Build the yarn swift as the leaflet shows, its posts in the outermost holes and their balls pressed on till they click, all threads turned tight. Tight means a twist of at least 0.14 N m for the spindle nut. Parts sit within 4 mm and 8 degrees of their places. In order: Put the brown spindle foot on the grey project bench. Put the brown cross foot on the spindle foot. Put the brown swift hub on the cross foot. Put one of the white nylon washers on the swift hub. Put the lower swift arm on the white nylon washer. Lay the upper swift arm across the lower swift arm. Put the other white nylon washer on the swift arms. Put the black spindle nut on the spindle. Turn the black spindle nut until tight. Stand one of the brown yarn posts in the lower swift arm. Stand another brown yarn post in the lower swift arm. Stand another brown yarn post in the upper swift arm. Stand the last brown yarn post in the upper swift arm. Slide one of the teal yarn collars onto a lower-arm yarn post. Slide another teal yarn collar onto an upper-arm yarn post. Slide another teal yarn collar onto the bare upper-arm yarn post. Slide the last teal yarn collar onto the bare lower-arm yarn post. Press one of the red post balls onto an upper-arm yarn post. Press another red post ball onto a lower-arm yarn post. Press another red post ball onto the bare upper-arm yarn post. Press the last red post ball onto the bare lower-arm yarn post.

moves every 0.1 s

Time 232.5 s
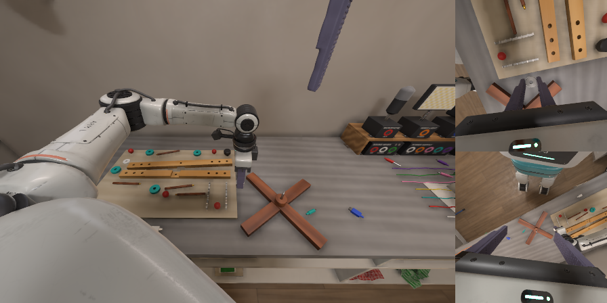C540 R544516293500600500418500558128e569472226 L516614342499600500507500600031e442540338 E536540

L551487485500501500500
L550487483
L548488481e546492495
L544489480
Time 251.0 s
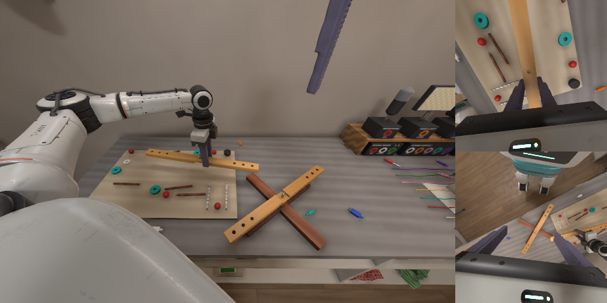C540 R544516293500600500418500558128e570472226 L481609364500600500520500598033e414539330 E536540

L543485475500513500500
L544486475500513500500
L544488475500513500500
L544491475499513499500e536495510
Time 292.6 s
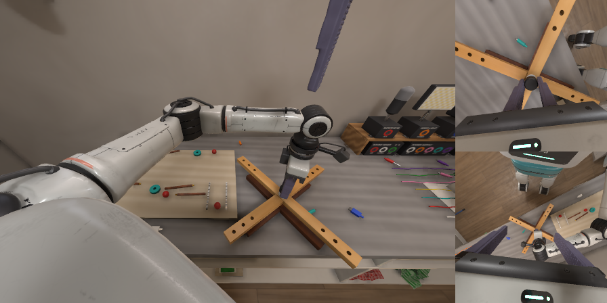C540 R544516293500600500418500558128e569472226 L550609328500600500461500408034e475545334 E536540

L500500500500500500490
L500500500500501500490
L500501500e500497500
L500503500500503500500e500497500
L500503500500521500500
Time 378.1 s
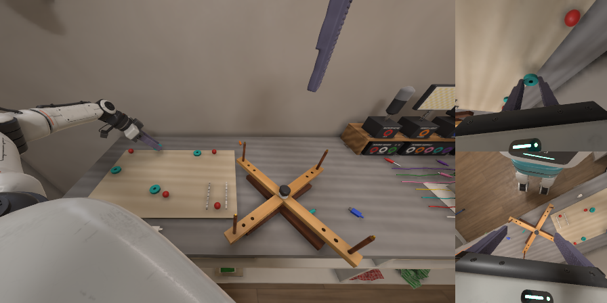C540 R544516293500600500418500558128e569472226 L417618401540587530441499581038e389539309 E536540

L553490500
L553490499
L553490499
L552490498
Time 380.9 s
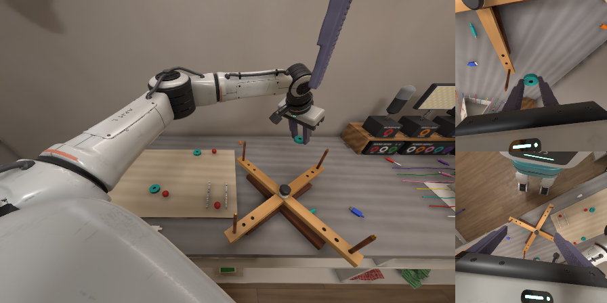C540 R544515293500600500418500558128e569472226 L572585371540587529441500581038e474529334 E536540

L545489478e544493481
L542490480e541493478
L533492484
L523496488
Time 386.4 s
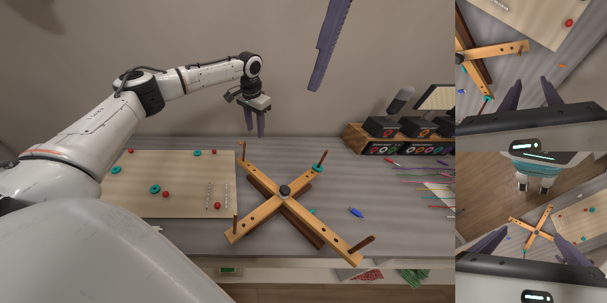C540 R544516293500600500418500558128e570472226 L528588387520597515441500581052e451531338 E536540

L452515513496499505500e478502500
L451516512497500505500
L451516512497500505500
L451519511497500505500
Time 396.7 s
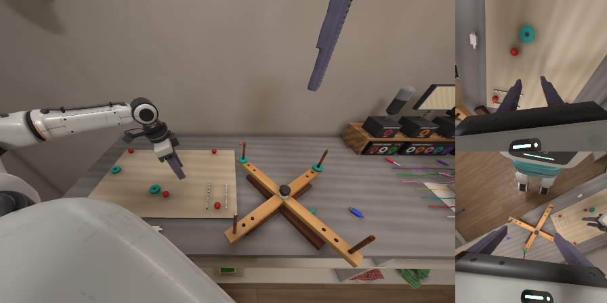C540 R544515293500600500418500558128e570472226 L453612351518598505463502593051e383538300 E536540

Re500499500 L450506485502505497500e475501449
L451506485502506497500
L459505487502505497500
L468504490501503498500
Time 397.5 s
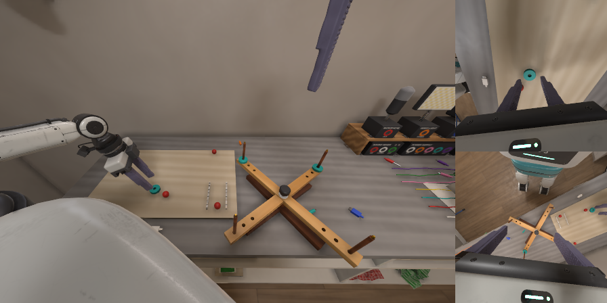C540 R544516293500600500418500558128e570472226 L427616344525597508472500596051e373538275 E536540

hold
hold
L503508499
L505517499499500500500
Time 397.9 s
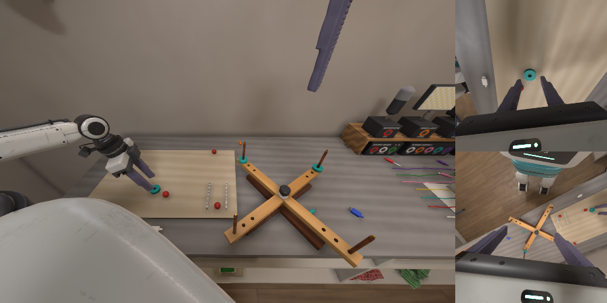C540 R544516293500600500418500558128e570472226 L428618343525597508472500596051e373538275 E536540

L503520499
L501520500e500502505
L500516500e500503503
L500510500e500501503
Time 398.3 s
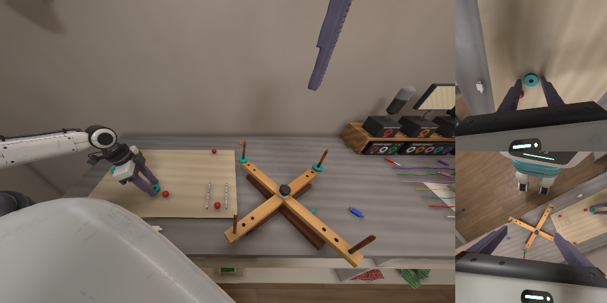C540 R544515293500600500418500558128e569472226 L429626343525597507472501596051e374538278 E536540

L500505500e500500502
Le500500501
hold
L500500500500500500460
L500500500500500500460
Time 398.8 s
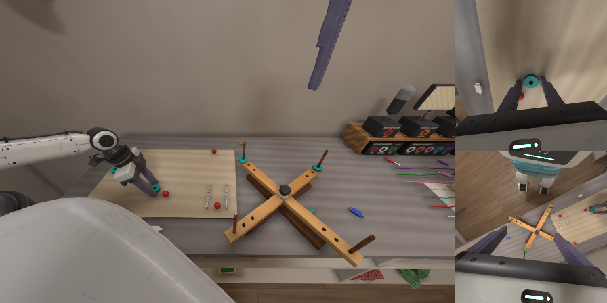C540 R544515293500600500418500558128e569472226 L429627343525597507472500596051e374538278 E536540

L500500500500500500460
L500500500500500500460
L500500500500500500490
L500500500500500500490
L500500500500500500490
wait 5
Le502492504
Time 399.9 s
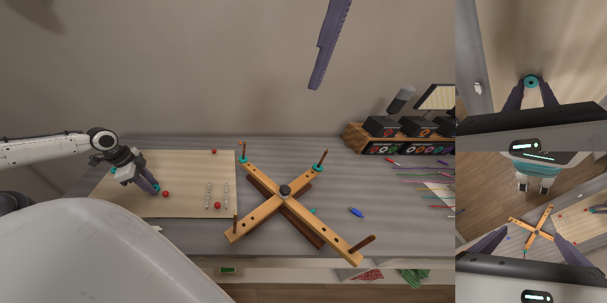C540 R544515293500600500418500558128e569472226 L429627343524597507472500596039e374538278 E536540

Le501485504
Le502487505
Le502488505
L500499500e502488504
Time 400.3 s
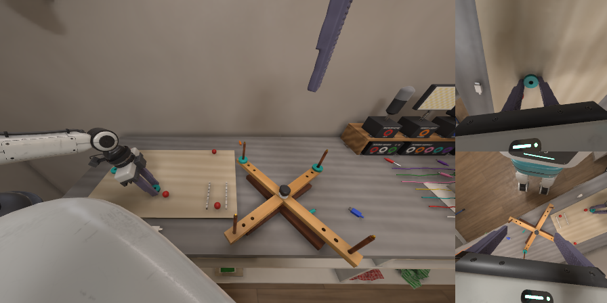C540 R544516292500600500418500558128e570472226 L429627343524597507472500596039e375533281 E536540

L500491500e500490498
L501479500
L504465502
L508456505500501500500
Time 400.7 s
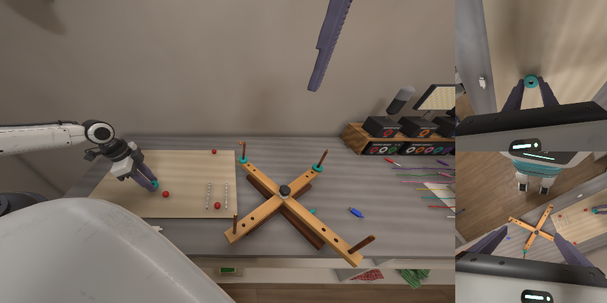C540 R544516293500600500418500558128e570472226 L430618343524597507472500596039e375529279 E536540

L519458511500502500500
L531466518499503500500
L539475524499504500500
L543481526500505500500
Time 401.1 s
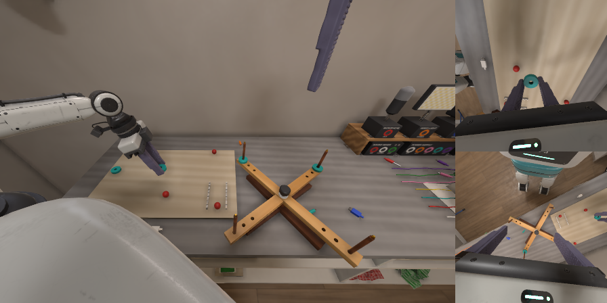C539 R544516293500600500418500558128e569472226 L439604349524597506475500597039e378532289 E536540

L545484524500505501500
L546485522500505500500
L547486520501505500500
L548486518501505500500
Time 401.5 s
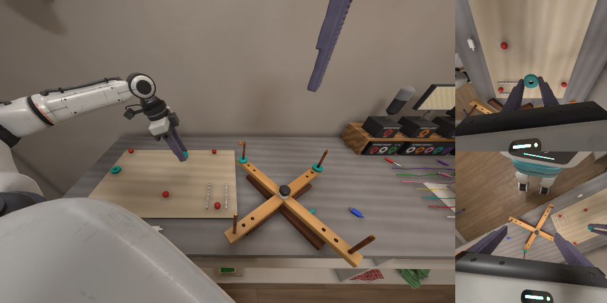C540 R544516293500600500418500558128e569472226 L462596361524597503484501599039e389537309 E536540

L549486515501505500500
L550487512500505500500e538503535
L551487510500505500500
L552487507501506500500
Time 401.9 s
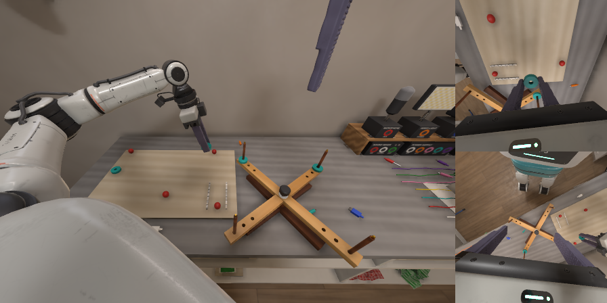C540 R544516293500600500418500558128e570472226 L484590366524597501492501600039e407540325 E536540

L552489503501506500500
L552489499501505500500
L552490495500505499500
L552491491500506499500
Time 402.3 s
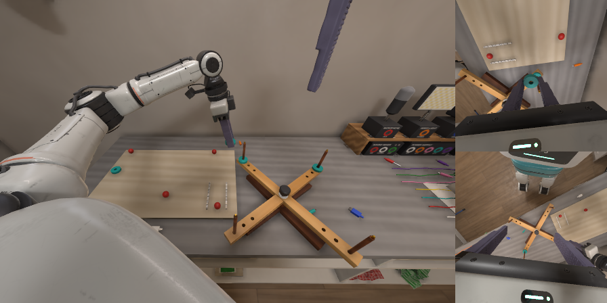C540 R544516293500600500418500558128e569472226 L507585366523597499501501600039e427540335 E536540

L551492488500506499500
L551492485501505500500e542493507
L550493482501505500500e541492504
Re500502500 L549493479500506499500e541494501
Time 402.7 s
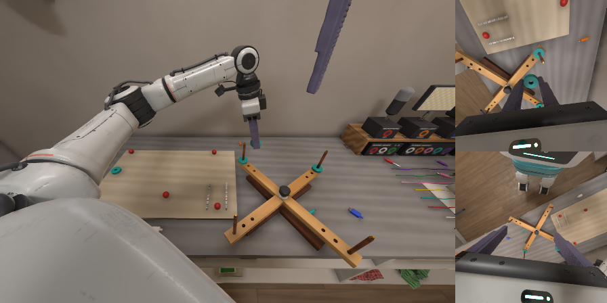C540 R544516292500600500418500558128e570472226 L527583361523597498508500600039e446538338 E536540

L546495475500506499500e538495499
L544495472500505499500
L542495468500505499500
L540497465500506499500
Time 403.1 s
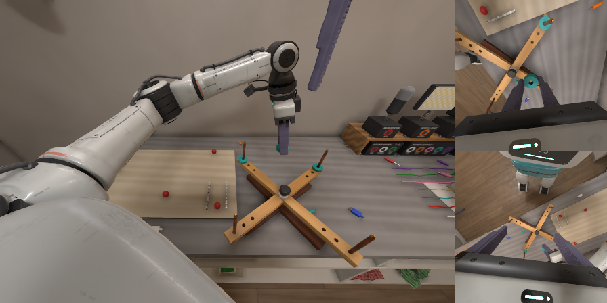C540 R544515293500600500418500558128e569472226 L550579347523597495518501598039e463535337 E536540

L538498462500505499500
L535499459500505500500
L532500457500505500500e528495490
Re500499500 L529500455500505499500
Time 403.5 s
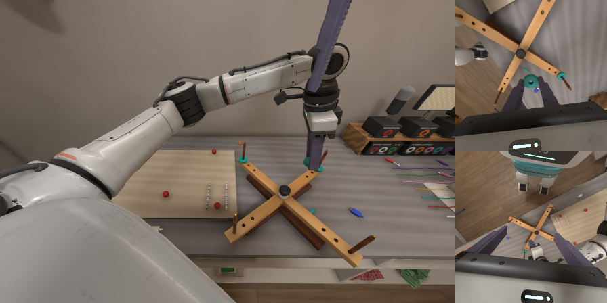C540 R544516292500600500418500558128e570472226 L566580329523597493526500597039e478534333 E536540

L526501453499505499500
L524502452499505499500
L521501451500505499500
L519502449500505500500e524497485
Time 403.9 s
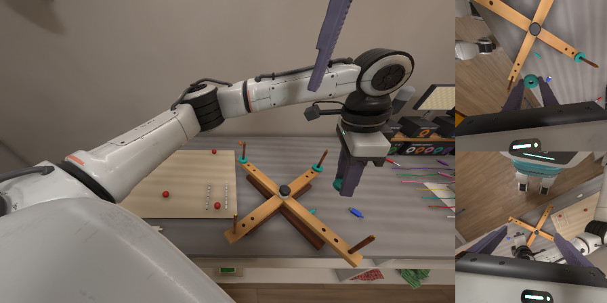C540 R544516293500600500418500558128e569472226 L576579308524597492533500594039e489534327 E536540

L517503451499505500500e524497484
L515503453499504499500e521499485
L511502461500503499500
L508501472500503500500
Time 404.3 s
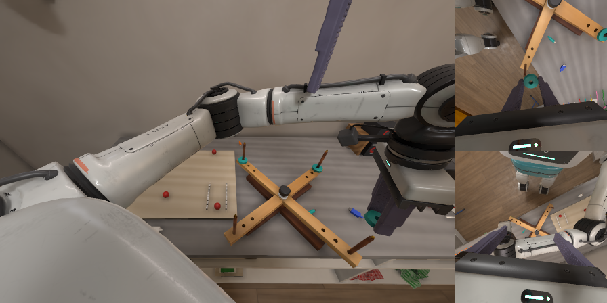C540 R544516293500600500418500558128e570472226 L583581288523597490538500592039e499534320 E536540

L506503484
L504504494
L502504499
hold
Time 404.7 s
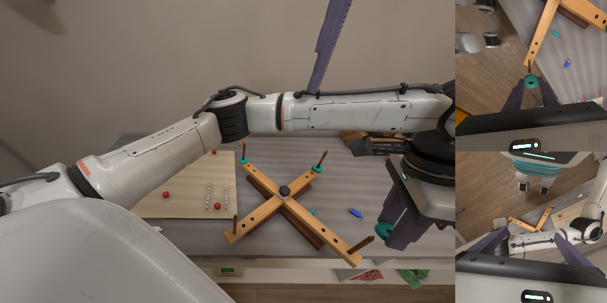C540 R544516293500600500418500558128e570472226 L585583284523597489540501592039e502534318 E536540

hold
hold
L495506502
L491512503
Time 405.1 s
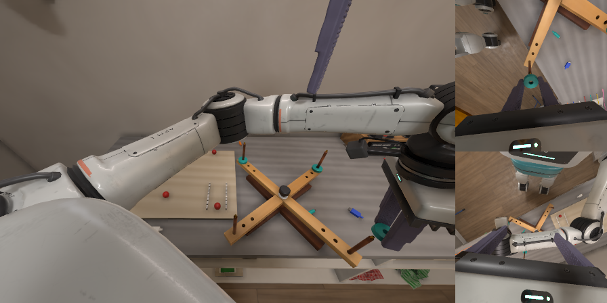C539 R544516293500600500418500558128e570472226 L584584284523597490540500592039e501535319 E536540

L493514502
L497514501
L499514500
L500514500
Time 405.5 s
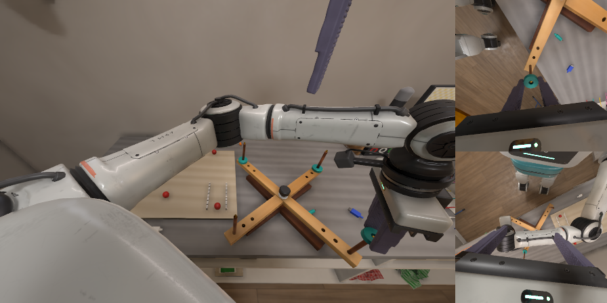C540 R544516293500600500418500558128e570472226 L582591284523597489540501592039e499539321 E536540

L500517500
L500521500
L500529500
L501534500
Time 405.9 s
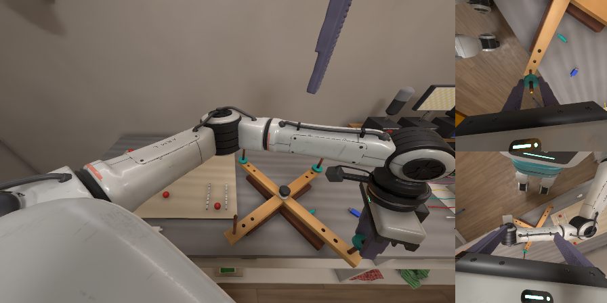C540 R544516293500600500418500558128e570472226 L582602285523597489540501592039e498544321 E536540

L500533500e498515500
L500529500e498512500
L500521500e498510500
L500513500e498506500
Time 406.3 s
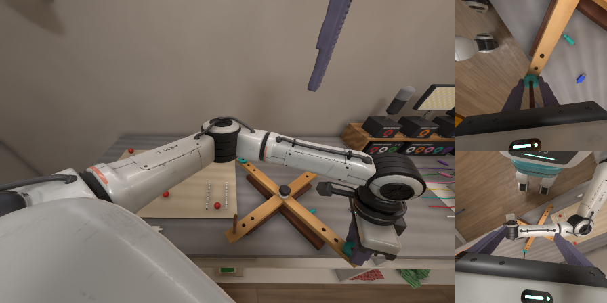C540 R544515293500600500418500558128e569472226 L582612284523597489540501592039e498549320 E536540

L500506500
hold
hold
hold
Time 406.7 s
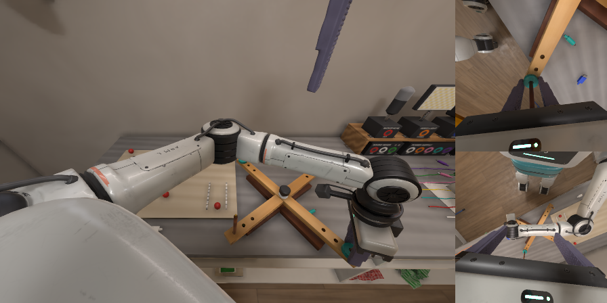C540 R544516293500600500418500558128e570472226 L582614285523597489540501592039e498550320 E536540

hold
hold
hold
hold
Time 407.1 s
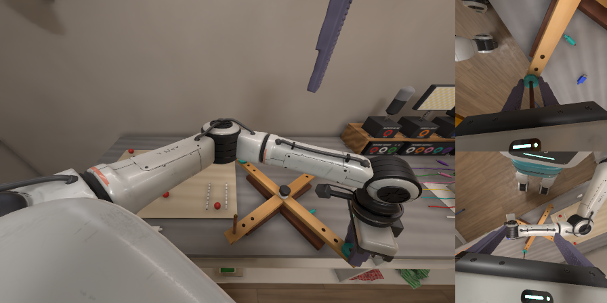C540 R544516293500600500418500558128e570472226 L582613284523597489540501592039e498550320 E536540

hold
hold
L500500500500500500513
hold
hold
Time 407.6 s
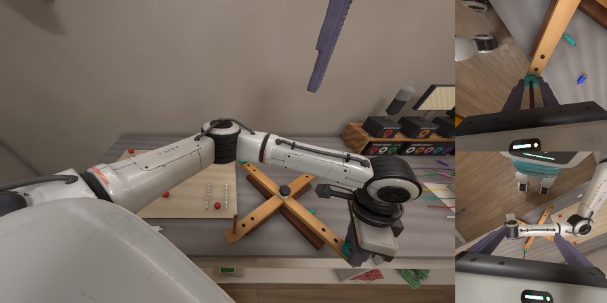C540 R544516293500600500418500558128e570472226 L582613284523597489540501592047e498550320 E536540

hold
L499499500
L495492502
L488484505500499500500
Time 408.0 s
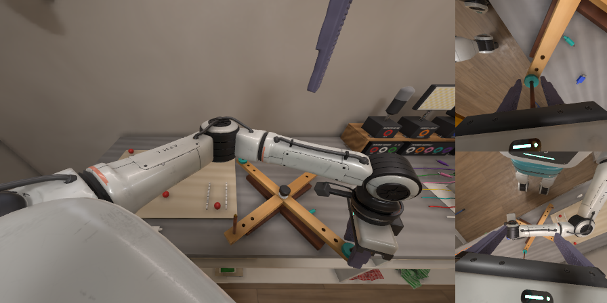C540 R544516293500600500418500558128e569472226 L581612285523597489540501592052e497550321 E536540

L472485512500498500500
L458490518500498500500
L451492521500498500500
L449492521500498500500e451495523
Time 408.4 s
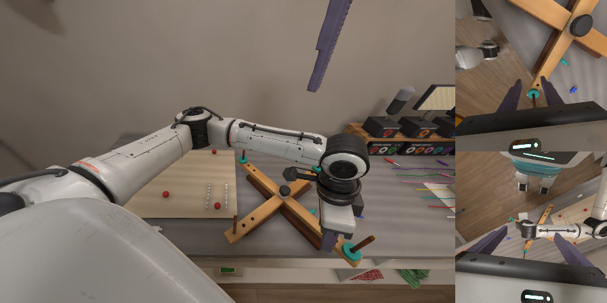C540 R544516293500600500418500558128e570472226 L563606293524597491537500593052e482548330 E536540

L449493520499498501500
L449494520499498501500
L449495521500498501500
L448495521500497501500
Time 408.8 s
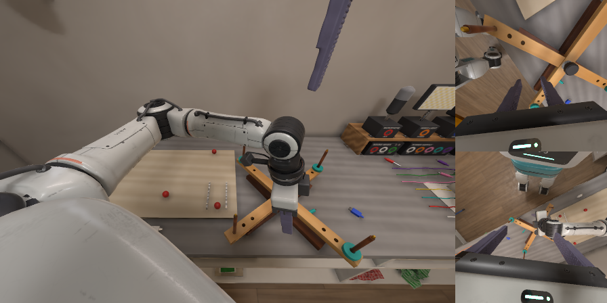C540 R544515293500600500418500558128e570472226 L540603302525596491533500594052e458547337 E536540

L448496521500497501500
L448497521500498501500
L448497521499498501500e442493491
L449497521500498501500e441492486
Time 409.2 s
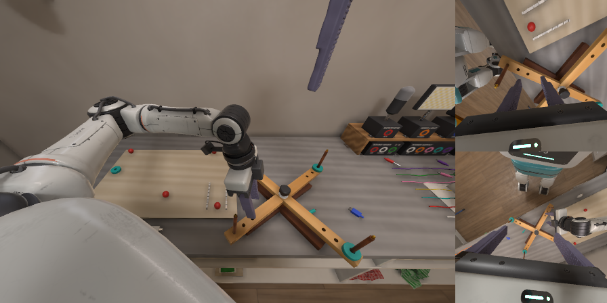C540 R544516292500600500418500558128e570472226 L517601311525596492530500595052e432545336 E536540

L449498521500498501500e443491481
L449499520500497501500
L449499521500497501500
L449499521500498501500
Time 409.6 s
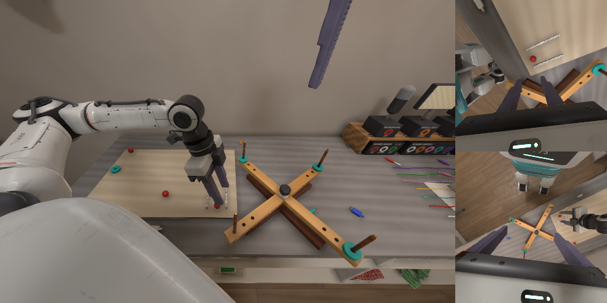C540 R544515293500600500418500558128e569472226 L495600320525597493526500597052e406541325 E536540

L449501520500498501500
L450502521500497501500
L450502522
L449502521500498500500
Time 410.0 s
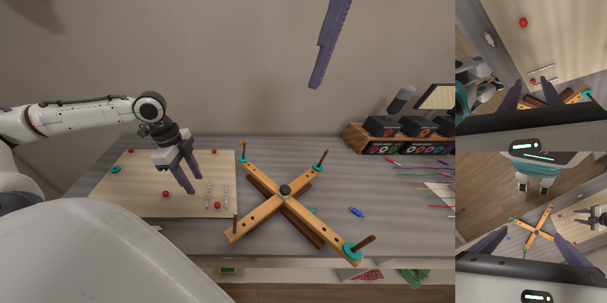C540 R544515293500600500418500558128e569472226 L472600329525597494523500597052e387537307 E536540

L449503521500497500500
L449503521500497501500
L449504521500498501500
L450505520500498501500
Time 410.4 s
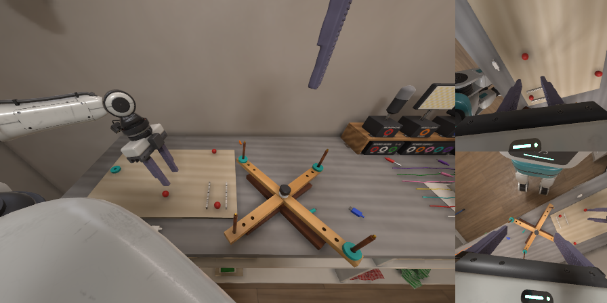C540 R544515293500600500418500558128e569472226 L450602338526597495519501598052e379533292 E536540

L450505521500498501500
L449506521501498501500
L449507521501497500500e495499486
L450507520500497500500e497501492
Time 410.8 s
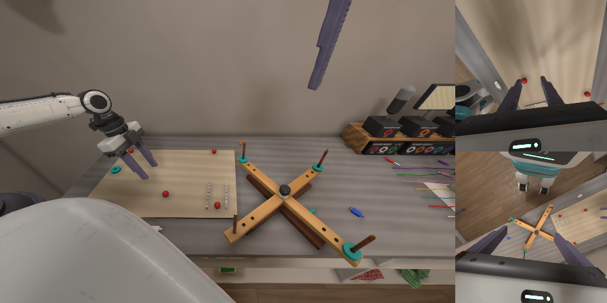C540 R544515293500600500418500558128e569472226 L427605347526596496515500599052e376531284 E536540

L451508521500498501500e499502498
L450509521500498501500
L450509521501497501500
L450510520501497501500
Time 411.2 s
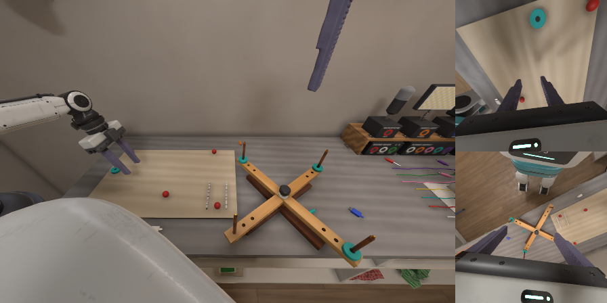C540 R544516293500600500418500558128e570472226 L405609356526596497511500599052e376532285 E536540

L451510520500498500500
L451511521500498501500
L452511521501497501500
L454510519
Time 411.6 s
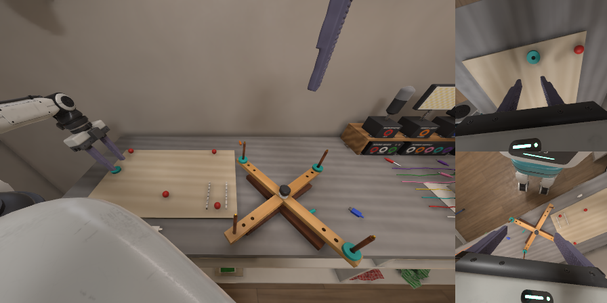C540 R544515293500600500418500558128e569472226 L386613364527596498508500600052e379534293 E536540

L463509515500498501500
L476507511
L489505506
L498505502
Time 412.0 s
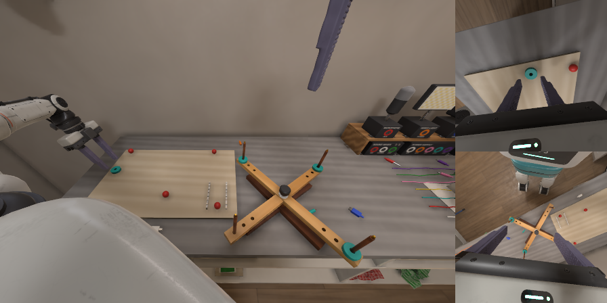C540 R544515293500600500418500558128e569472226 L374616369527596498506501600052e384537301 E536540

hold
L502502500
hold
L500500500
hold
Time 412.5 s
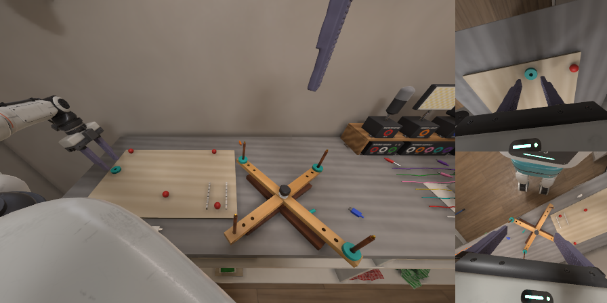C540 R544515293500600500418500558128e569472226 L375617369526597498506500600052e383537301 E536540

hold
L500508501
L500515501
L500519501
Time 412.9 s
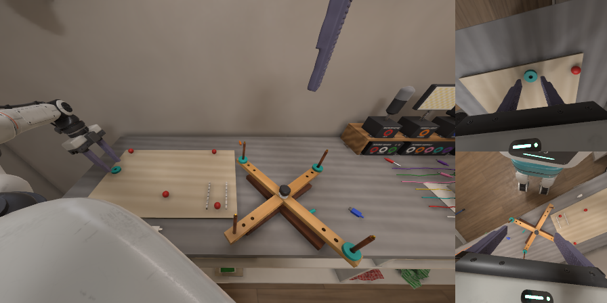C540 R544516293500600500418500558128e569472226 L375621369526597498506500600052e384538303 E536540

L499518500
L500514500
L500509500
L500505500
